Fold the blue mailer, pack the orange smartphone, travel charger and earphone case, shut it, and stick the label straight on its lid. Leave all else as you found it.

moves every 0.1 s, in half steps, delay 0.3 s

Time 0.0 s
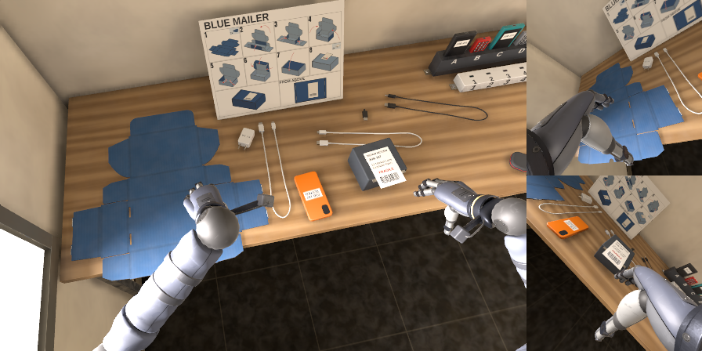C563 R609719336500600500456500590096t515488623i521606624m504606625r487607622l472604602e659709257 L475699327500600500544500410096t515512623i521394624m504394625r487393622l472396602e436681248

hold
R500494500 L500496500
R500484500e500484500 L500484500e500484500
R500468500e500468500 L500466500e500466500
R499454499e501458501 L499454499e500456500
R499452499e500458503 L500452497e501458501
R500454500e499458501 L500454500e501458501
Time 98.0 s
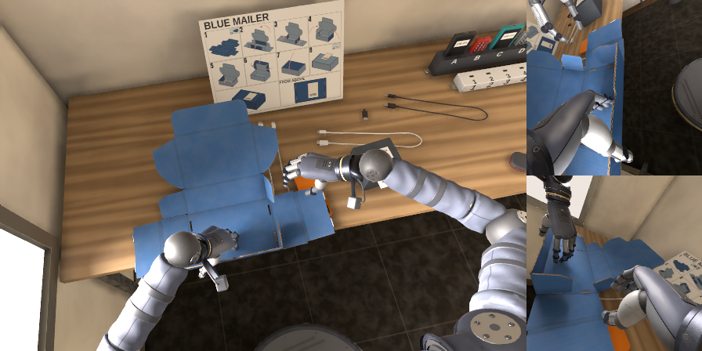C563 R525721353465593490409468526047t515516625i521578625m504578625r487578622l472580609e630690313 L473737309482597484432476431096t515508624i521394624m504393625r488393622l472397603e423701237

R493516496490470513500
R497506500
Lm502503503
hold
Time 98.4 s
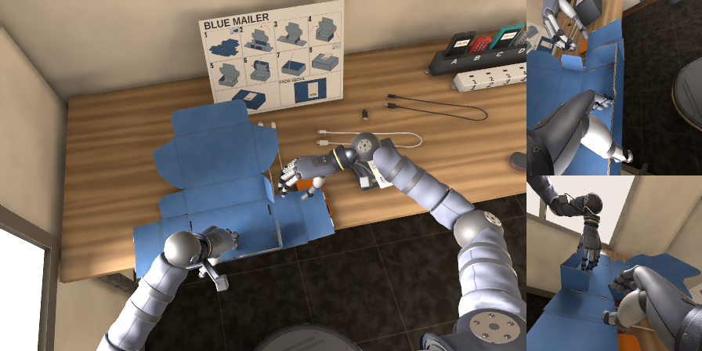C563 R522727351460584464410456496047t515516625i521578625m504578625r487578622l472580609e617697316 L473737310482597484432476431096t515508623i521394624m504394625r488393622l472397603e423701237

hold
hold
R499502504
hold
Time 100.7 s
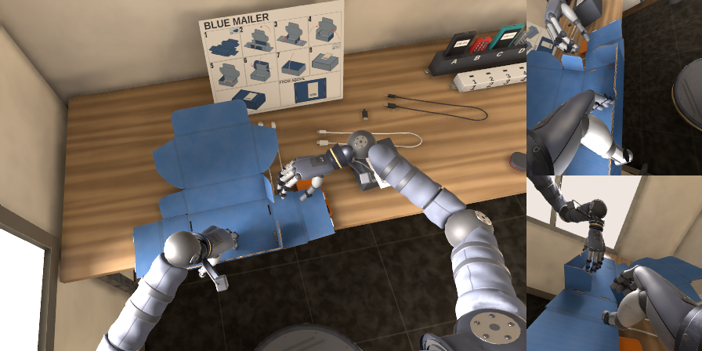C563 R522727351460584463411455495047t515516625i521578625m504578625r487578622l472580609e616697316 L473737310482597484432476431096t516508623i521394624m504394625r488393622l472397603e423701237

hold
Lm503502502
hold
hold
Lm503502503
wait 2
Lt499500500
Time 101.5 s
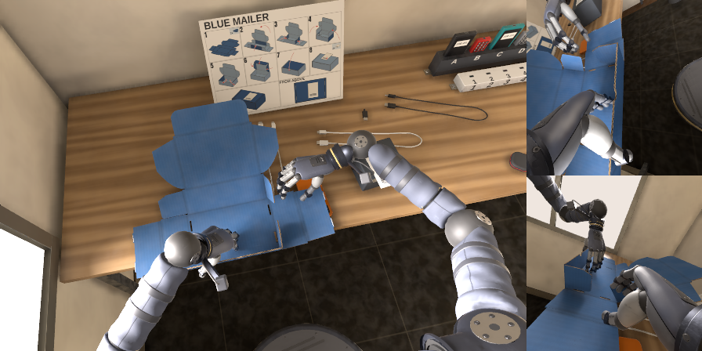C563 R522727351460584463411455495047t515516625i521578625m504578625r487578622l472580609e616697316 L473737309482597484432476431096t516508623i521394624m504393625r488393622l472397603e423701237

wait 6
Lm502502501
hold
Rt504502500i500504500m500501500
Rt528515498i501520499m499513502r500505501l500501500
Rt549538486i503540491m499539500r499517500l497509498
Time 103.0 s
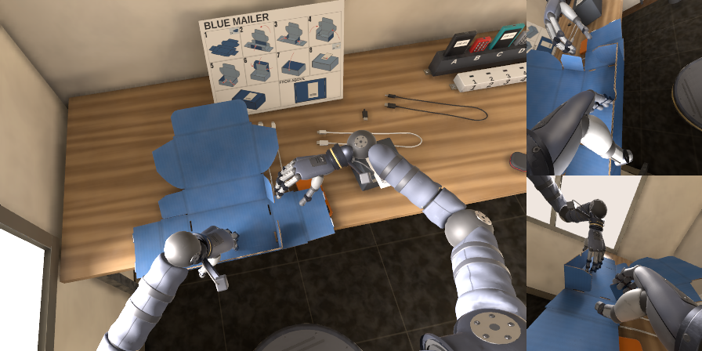C563 R522727351460584463411455495052t556541618i523610621m503606628r487591623l471586608e616697316 L473737309482597484432476431096t516508623i521394624m504393625r488393622l472397603e423701237

Rt491510493i501505494m500505495r499510491l498507493
Rt493504499l499502497
Rt496502500l500502497 Lm502502503
Rl500503497
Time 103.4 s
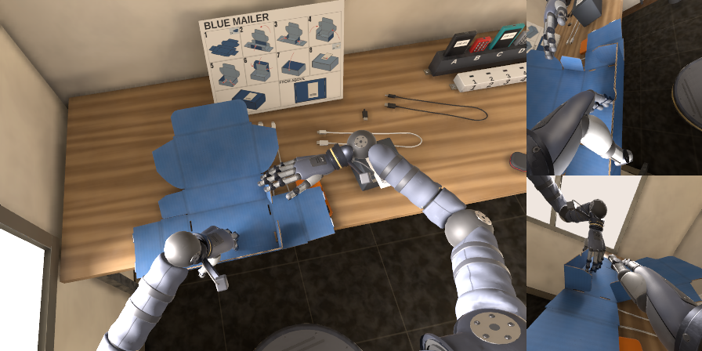C563 R522727351460584463411455495030t560602575i526641600m504652604r483642600l461619590e616697316 L473737309482597484432476431096t516508623i521394624m504393625r488393622l472397603e423701237

hold
Rt499500500
Rt501500500l500501499 Lm503502502
Rt500500499l499501498
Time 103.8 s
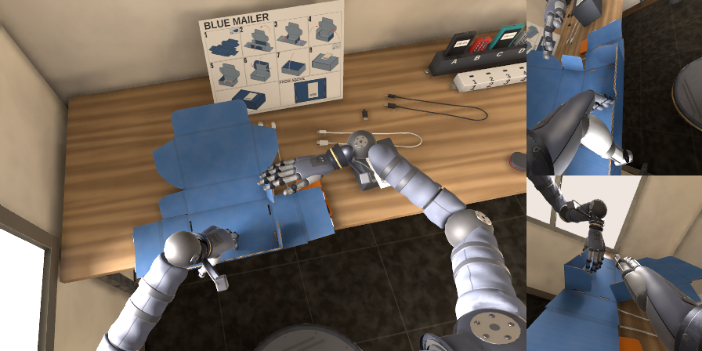C563 R522727351460584463411455495030t556604574i527643597m504654602r482645598l460623586e616697316 L473737309482597484432476431096t515508623i521394624m504394626r488393622l472397603e423701237

Rt499500500 Lm503501501
Rt500500501
Rt498501500l500501499
hold
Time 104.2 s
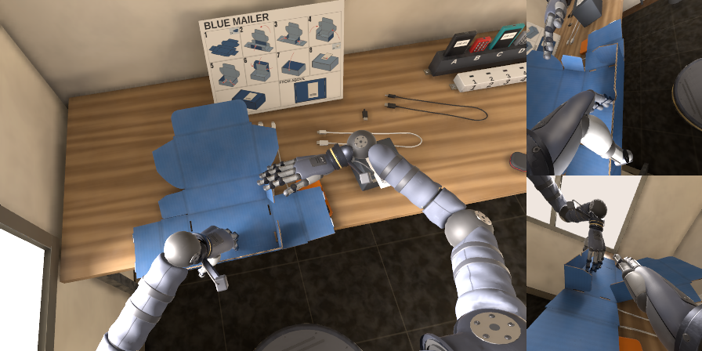C563 R522727351460584463411455495030t557603574i527643597m504654602r482645598l460623586e616697316 L473737310482597484432476431096t515508623i521394624m504394626r488393622l472397603e423701237

hold
Rl500501498
Lm502502502
hold
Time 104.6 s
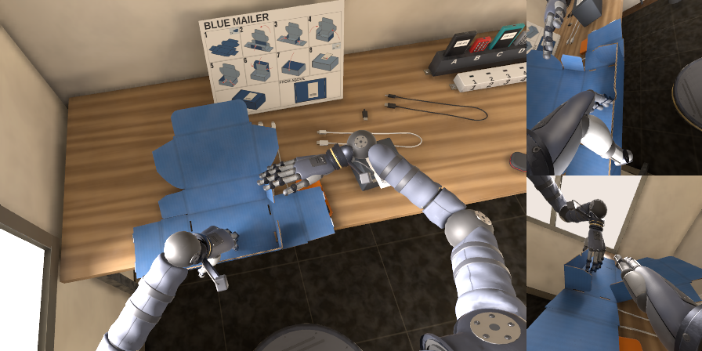C563 R522727351460584463411455495029t555604574i527643597m504654602r482645598l460623585e616697316 L473737309482597484432476431096t515508623i521394624m504393625r488393622l472397603e423701237

Rl500501499
hold
Rl500502498
Rl500502498
hold
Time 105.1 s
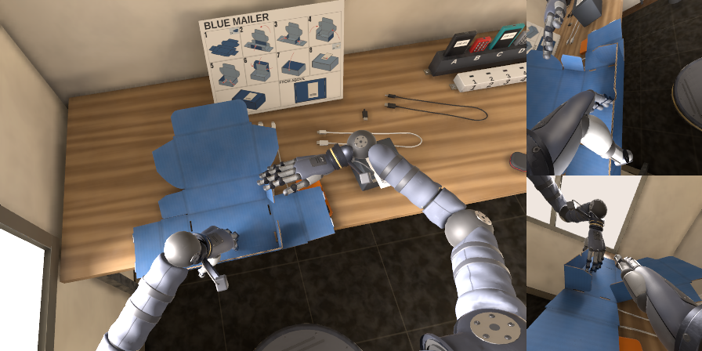C563 R522727351460584463411455495029t555604574i527643597m504654602r482645598l460623586e616697316 L473737309482597484432476431096t515508623i521394624m504393625r488393622l472397603e423701237

hold
hold
Rl500499501
hold
Rl500499501
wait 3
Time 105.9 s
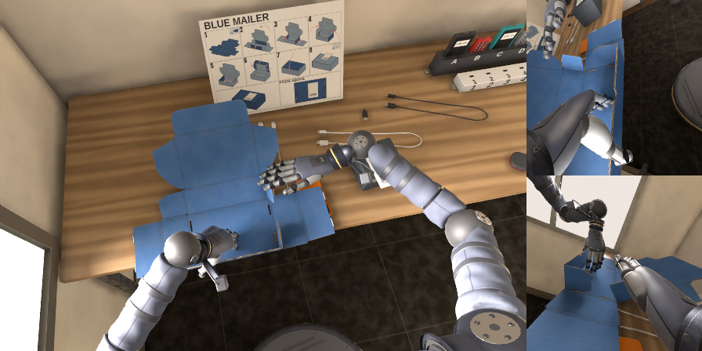C563 R522727351460584463411455495029t555604574i527643597m504654602r482645598l460623585e616697316 L473737309482597484432476431096t515508623i521394624m504393625r488393622l472397603e423701237

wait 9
R461516491497500500500
R428532480496500499500
R440542481
R472542488500500500500
R495538486506500503500
R503528483510500504500
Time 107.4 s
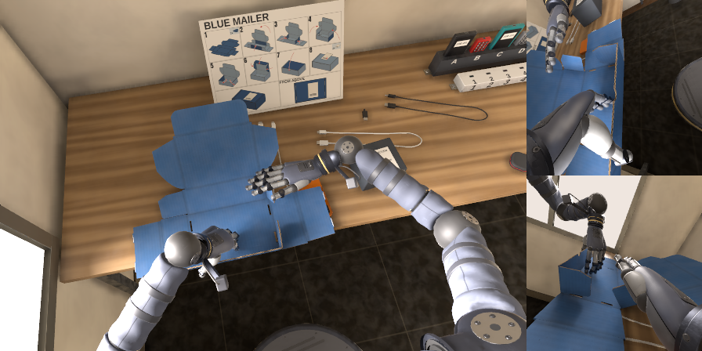C563 R512733348461584461410456495029t555604574i527643597m504654602r482645598l460623585e609701317 L473737309482597484432476431096t515508623i521394624m504393625r488393622l472397603e423701237

R506518475510500502500r500501499
R505512468506500500500r500501499e531502486 Lt500499501
R505512462503500500500r500501499
R505514462501500499500r500499501l500498502 Lm503502502
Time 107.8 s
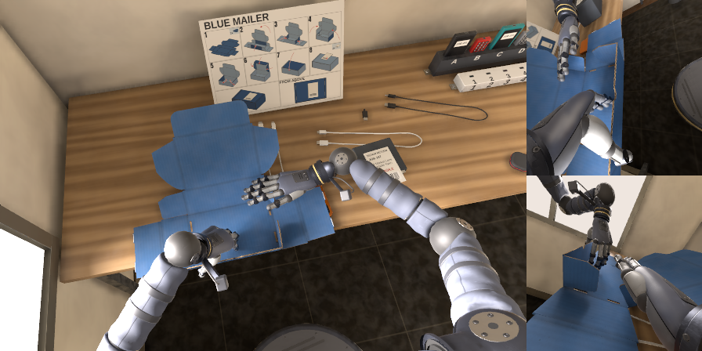C563 R512738344459585467411454493029t555604574i527643597m504654602r482646597l460624584e611704313 L473737309482597484432476431096t515509622i521394624m504393625r488393622l472397603e423701237

R503516463501500499500r500500499 Lt500499500
R503520466503500500500r500500499
R502522473506500500500r500499501 Lt500499500
R502524482506500500500l499498502
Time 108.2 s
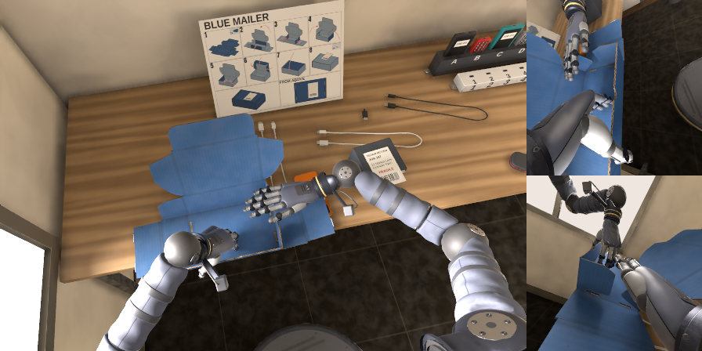C563 R513740336458586470412454491029t555604574i527643597m504654602r482646597l461623584e617705310 L473737309482597484432476431096t516509623i521394624m504393625r488393622l472397603e423701237

R500524489503500500500
R497526491501498499500t502499501l499498503
R497526494l499498503 Lm503503502
Rt503497503l499498502 Lt499503500
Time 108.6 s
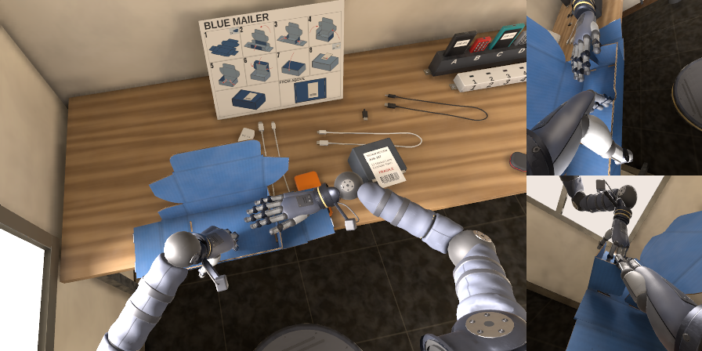C563 R513742332456586475413452489027t553606572i527643597m504654602r483645598l460622585e620706307 L473737309482597484432476431096t516508623i521394624m504393625r488393622l472397603e423701237

Lt499504500
Rt502497504
Rt503497504
Rt502497504l498498502
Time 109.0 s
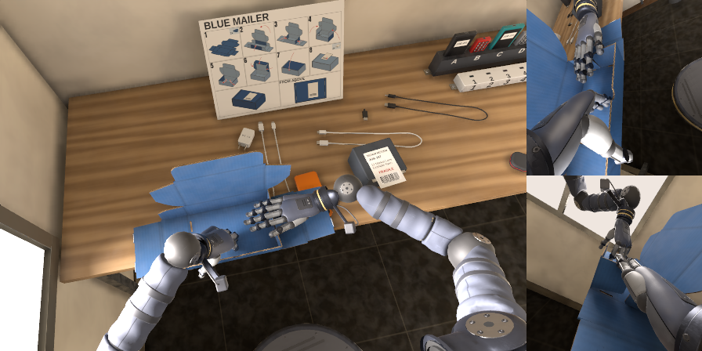C563 R513743331456586476413452488028t555605572i527643597m504654602r483645598l461622586e619707306 L473737309482597484432476431096t515511623i521394624m504393625r488393622l472397603e423701237

Rt502497504l498499502
Rt503496504 L497520494489498505500
Rt503496504 L497504506491480503500
Rt503496504l498498502 L495482515497462497500m502504501
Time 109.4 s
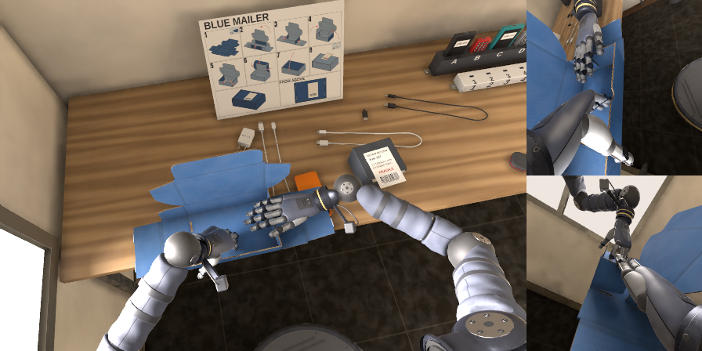C563 R513743331456586476413452488029t555605573i527643597m504654602r483645598l460623585e619707306 L473737309482597484432476431096t515512623i521394624m504393625r488393622l472397603e423701237

L483450517504470493500
Rt502497503 L466428511513492490500m498499499
L443434505516508488500m498497499
Rt504497503l498497503 L426450502516518488500
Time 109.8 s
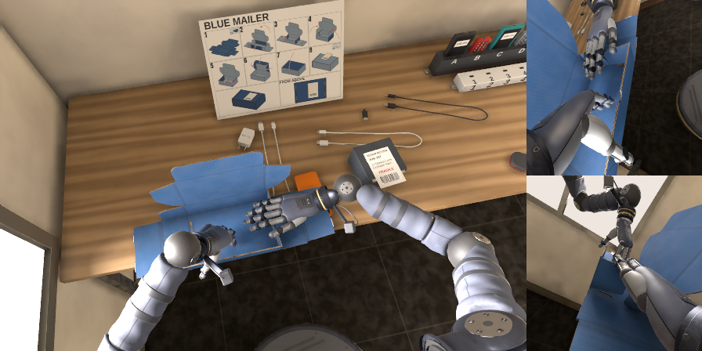C563 R512742331456586476413452488030t555603575i527643597m504654602r483645598l460624585e619707306 L471731311488598482446479419096t515512623i521394624m506397627r488393622l472397603e423701237

Rt505497503l498498501 L411476508513518487500
Rl498498502 L402498514512516489500
R500526497494500494500t501498503l498499500 L396510517510514490500
R497526497l498499500 L395512515509514492500
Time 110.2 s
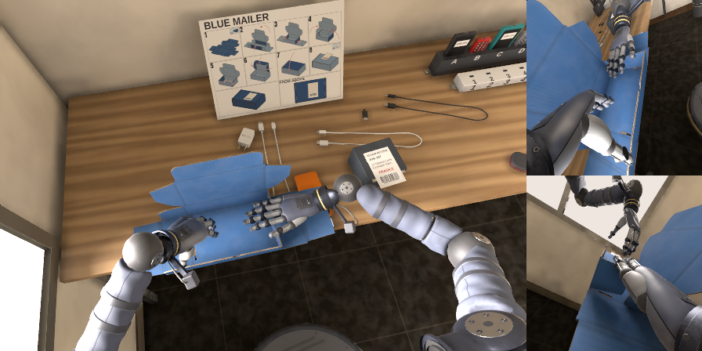C563 R512742331456586476413452487031t557603575i527643597m504654602r483645598l460622586e619707307 L457720312497600495437494423096t515512623i521394624m505394626r488393622l472397603e415694228

R496528496492500494500l498499500 L395514515510514490500
R494528494t502497503l498499500 L396514517510514490500
R493530493490500493500l498499499 L396514517510516490500
R494530494t501498502l498500498 L405512517509514492500
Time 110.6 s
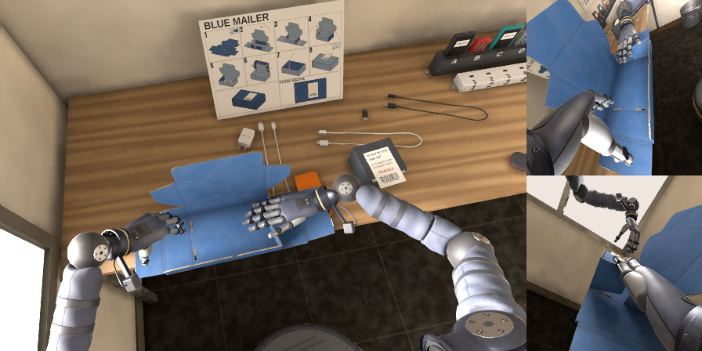C563 R511742331455586476413452488030t556603575i527643597m504654602r483645598l460623586e619707307 L434722316504600503429505430096t515512623i521394624m505394626r488393622l472397603e413692223

R499530496t501499501l498500497 L442508512504508496500
R501530496492498494500l498500497 L481504507
Rt501499501l498501496
Rl499499499
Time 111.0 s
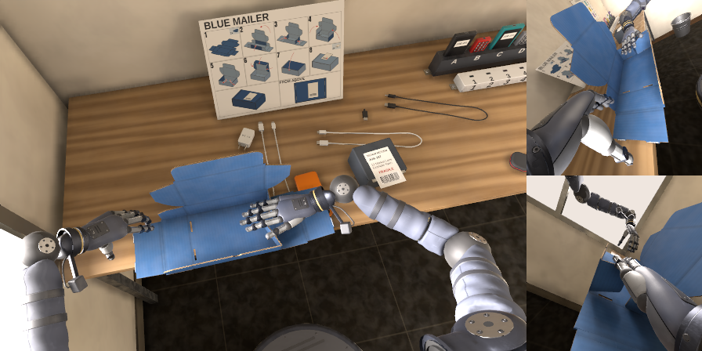C563 R510743331456586475413452489030t556603575i527643597m504654602r483645598l460624584e618707307 L416724318512599509423515438096t515512623i521394624m505394626r488393622l472397603e413690229

Rl499499501
L499502501500500500500
Rt502497504l499499502
Rl499498503 L500502503
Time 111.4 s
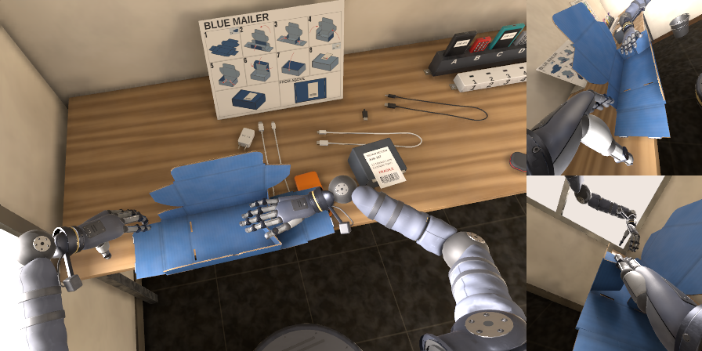C563 R510744330457586473413452489029t555605573i527643597m504654602r483645598l459624580e617708307 L416724318511599508423514438096t515512623i521394624m505394626r488393622l472397603e413690229

Rl499498504 Lt505498501i500497499m499499500
R503522500t502497504 Lt534477502i501487494m499491499r500497499l499498499
Rl500498504 Lt556446489i503473484m500479495r499488496l497496498
Rt502497504l500497504 Lt551420469i505469477m500463483r497473486l493489492
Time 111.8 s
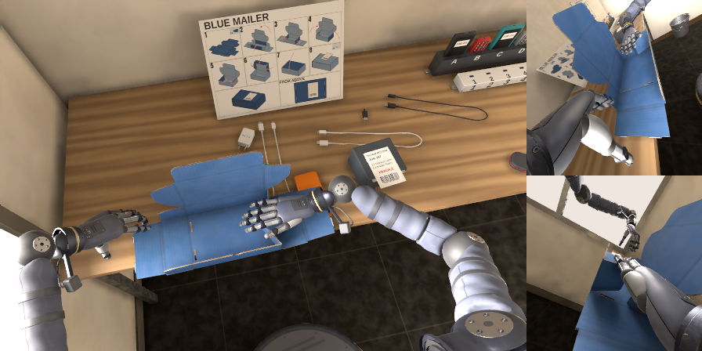C563 R510744330457586473413452489029t555604574i527643597m504654602r483645598l459625581e617708307 L416724318511599509423514438096t516511623i521394624m504394626r488393622l472397603e413690229

Rt503496504l500497504 Lt514414454i504479482m501470485r496470480l491484486
Rl500496505 L500502503500500500500t485437463i502490490m500481487r497481486l491485485
Rt503497503l499496505 Li501495494m500489490r498490491
Rl499497503 Lt489492497i500499499m500495495
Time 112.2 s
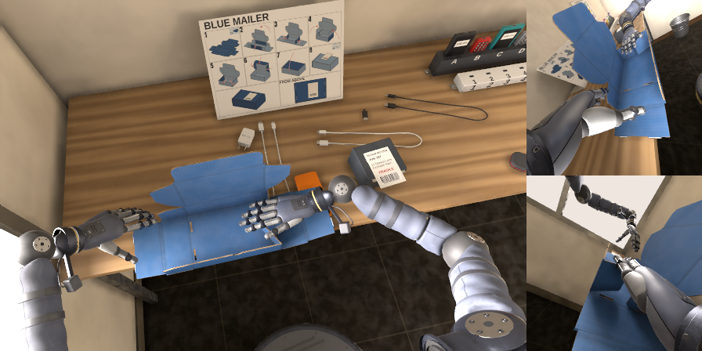C563 R510743330456586473413452489030t556604575i527643597m504654602r483645598l460624583e617708307 L416724318511599509423514438055t579430595i526364605m504357612r485367609l466388597e413690229

Rl499497504 Lt497503506i502501501m500522515r500508507l499498498
Rl499497504 Lt492511513i503512510m501580518r502550521l502521513
Rt502497503l499497504 Lt484516515i503518513m501606479r506594498l511565510
Lt476517512i502517511m501577441r507588451l516580477
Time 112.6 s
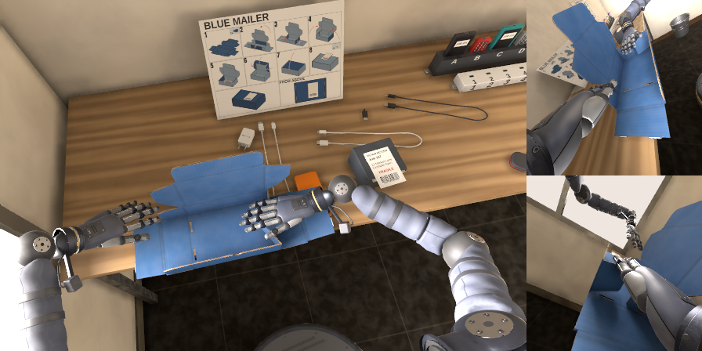C563 R510743330456586474413452489030t557603575i527643597m504654602r483645598l460623585e617708307 L416724318511599509423514438027t559401579i526363605m504354609r483360602l461380589e413690229

Rt501498502l499497503 Lt482512507i501511506m500530450r504548442l512554452
Lt490505500m500503479r501509466l508516459
Lt497503499i500501500m500500493
Rt501499502 Lt500502500i500499499m500499495r500499494l501499495
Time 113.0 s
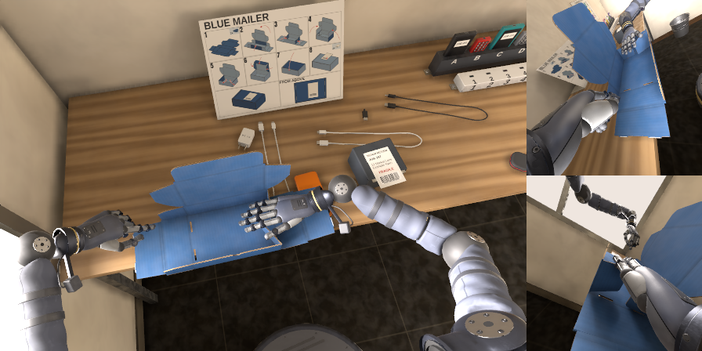C563 R509743330456586474413452489031t556603575i527643597m504654602r483645598l460623585e617707307 L416724318511599509423514438000t536419595i529387621m505461571r490463571l476463573e413690229

Lt500502500r500500498
L491514520504500496500i500497498r500500498
Rt500498503 L478536549510502487500i500497498r500499498
L476552567510504485500r500499498
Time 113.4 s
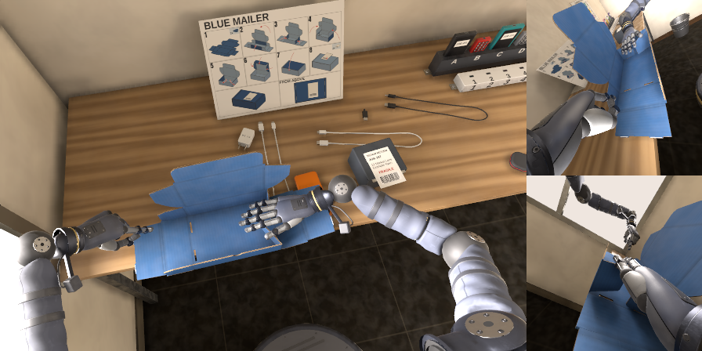C563 R510743330456586474413452489030t556604575i527643597m504654602r483645598l460623585e617708307 L416724318511599509423514438000t533422595i529392623m505460564r490463560l478463555e413690229

Rt501498502 L483552569507502490500
Rt501498502 L503542558504500496500
L526530541
Rt500499502 L538522519501498501500
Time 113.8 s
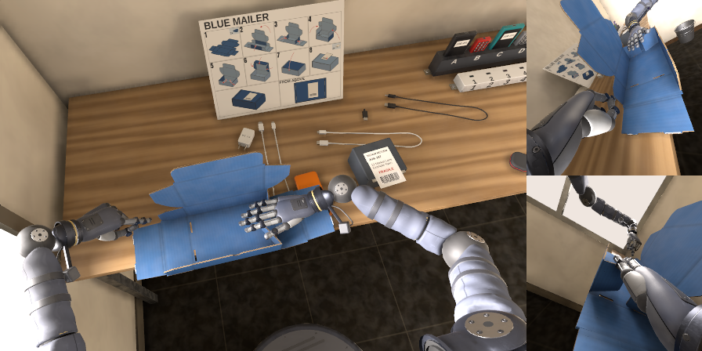C563 R509743330456586474413452489030t555604575i527643597m504654602r483645598l460623585e617708307 L412733330520597515424525440000t533422594i528393624m505460564r490462559l478463555e419691244

Rt502498502 L543516495501494501500
Rl498498503 L540512472500490500500
Rt501499502 L536510454501486499500i501497498
Rt500499502 L538510450503484497500i501497498e487526404
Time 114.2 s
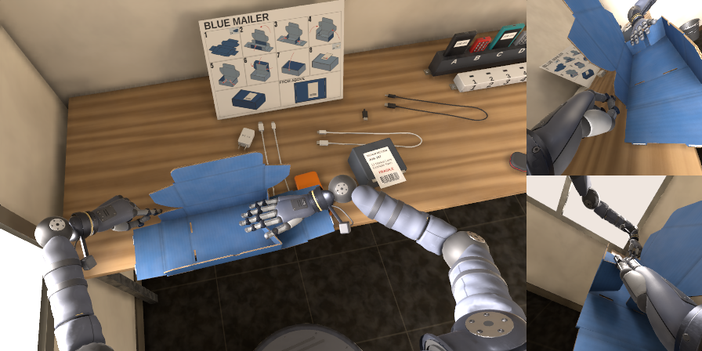C563 R510743330456586474413452488030t555604575i527643597m504654602r483645598l460623585e617708307 L419737334520597517425526439000t533422594i528393624m505460564r490462559l478463555e422695244

Rt500499501 L546510453501480496500i501496497
Rl500495506 L554508464500476497500i501496497
L561508474500474500500i502495496
Rt502499501l500496504 L565504484499472501500
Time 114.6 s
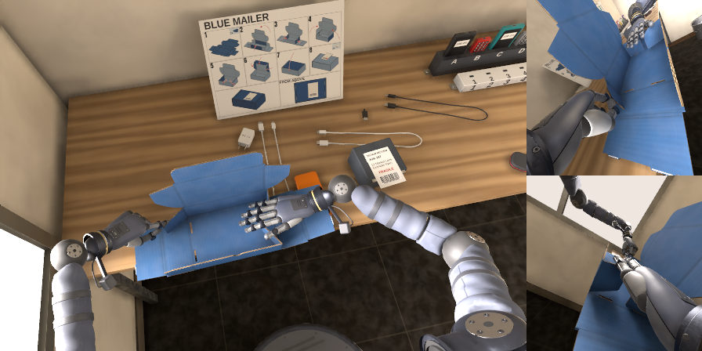C563 R509743330456586475413452488030t555604575i527643597m504654602r483645598l459624584e617707307 L428739324519596520434528430000t533422594i528394624m505460564r490462559l478463555e419701224

Rt503499501l500494506 L568500495496468501500i502496495
Rl500494506 L572500508491466503500i504494495
Rt498500501l499498501 L570498521490466504500i505492495
Rt498500501l499500499 L552494531493470504500i504491495
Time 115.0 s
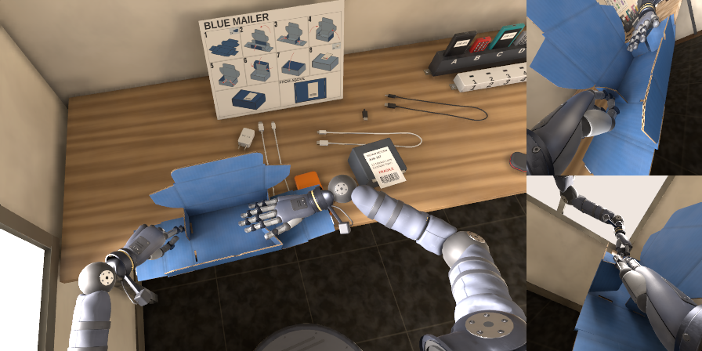C563 R509743330456586475413452488031t558603575i527643597m504654602r483645598l460622587e617707307 L441739319513596523451526417000t533422594i526395622m505460564r490462559l478463555e420703211

Rt497500501l499500498 L533494532494476503500i502497499
Rl499500499 L521496530493480501500i500499501
Rt498500501l499499499 L516500529494484500500i499502502
Rt500500501l499499499 L512500524496488501500i499501502
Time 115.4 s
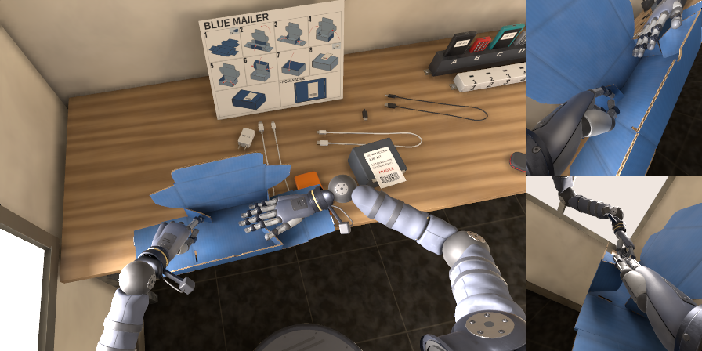C563 R509743331456587475413452487031t557603575i527643597m504654602r483645598l460622587e617707307 L452738324506598520471520407000t533422594i531385617m505460564r490462559l478463555e424708216

Rt501500500l499499499 Li499500501
Rt498500500l499500498 L487498493503510500500
Rl499500497 L462492464509528497500i499497499
Rt498500501l499500497 L443474450510538496500
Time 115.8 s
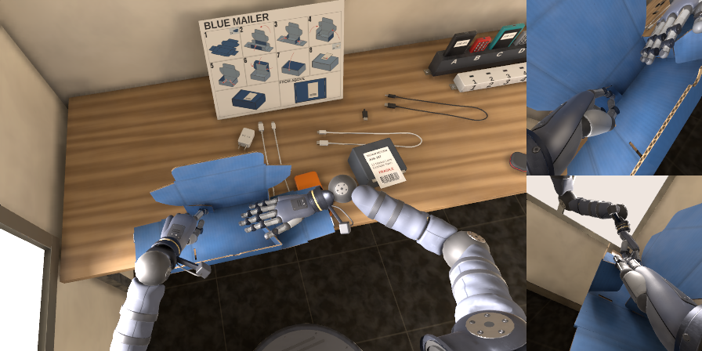C563 R510743331456587475413452487030t556604575i527643597m504654602r483645598l460622586e617707307 L455738328504598517479517404000t533422594i530390620m505460564r490462559l478463555e428711221

Rt499500502l499499498 L433452451509538494500i499498500
Rl499500498 L433442454504536499500i499502501e458440463
Rt500498503l499499500 L443448450497538506500i499503502
Rt501497503l499499502 L457462444487542513500
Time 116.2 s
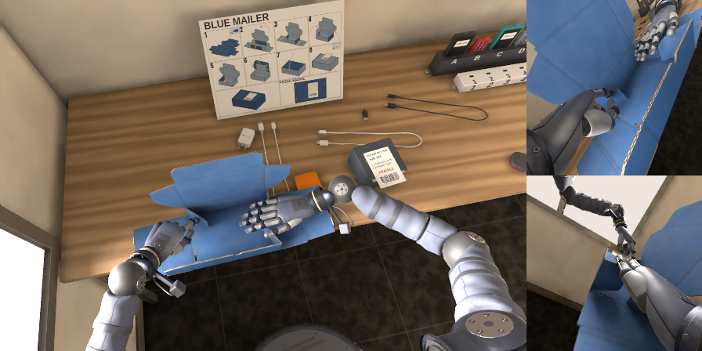C563 R510744330457586474413453489028t552606573i527643597m504654602r483645598l460624581e617708307 L445732318511597522457524413000t533422594i529387619m505460564r490462559l478463555e417699210

Rt502497503 L466474441480546519500i500501501
Rl499498503 L473482437476548524500
Rl499498504 L476486435476548524500
Rl499498504 L481500443478538518500
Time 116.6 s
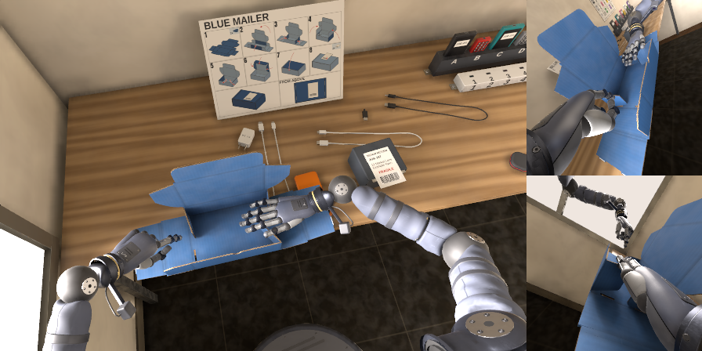C563 R510744330457586473413453489028t551606573i527643597m504654602r483645598l460625580e617707307 L435723306507599512431513429000t533422594i528390621m505460564r490462559l478463555e411689207

Rt502497503l499498504 L488524456486520511500
Rt501498503l499497504 L495544474493500501500
Rt500498503l499497504 L500560494502486493500
Rt501498503 L501552518504484490500
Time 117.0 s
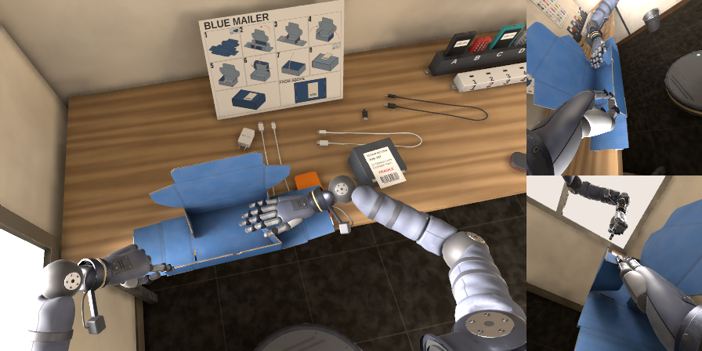C563 R510744330456586474413452489029t552605574i527643597m504654602r483645598l460625581e617707307 L431723293494600498414494449000t533422594i529390622m505460564r490462559l478463555e408684207

Rt499499503 L496524545501490496500
Rl499498503 L498502564497498503500
Rt498499503l499497505 L509494569496502507500
Rt500499502 L524492565494502506500
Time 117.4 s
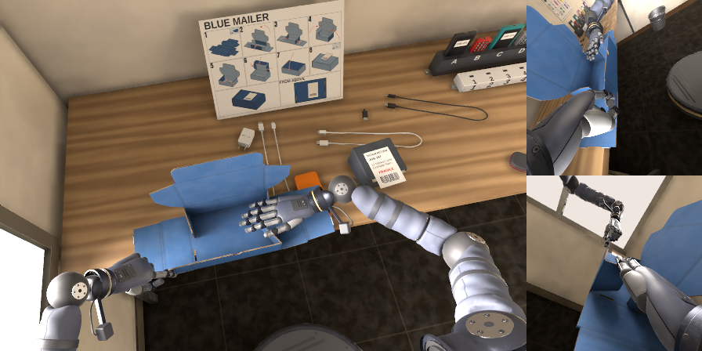C563 R510743330456586474413452489029t551605575i527643597m504654602r483645598l460624583e617707307 L430732296499600499419498441000t533422594i529390622m505460564r490462559l478463555e410688207

Rl500494507 L537492556491502506500
Rt501499500l499495506 L550492543490502504500i500498499
Rt502499500 L560494528489502503500
Rt502499500l499496504 L563496511489502503500i500497498
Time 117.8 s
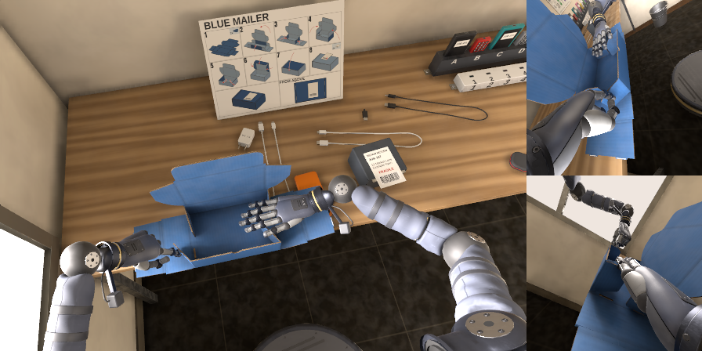C563 R509743330456586475413452488029t549605576i527643597m504654602r483645598l460624584e617707307 L435731308495600494418492443000t533422594i529392622m505460564r490462559l478463555e413692223

Rt501500500l500494506 L562498493489502503500i500497498
Rl500495505 L553498480491502503500i500497498
Rt499500500 L543500472493502501500i500498499
L526500475493502501500i501500500
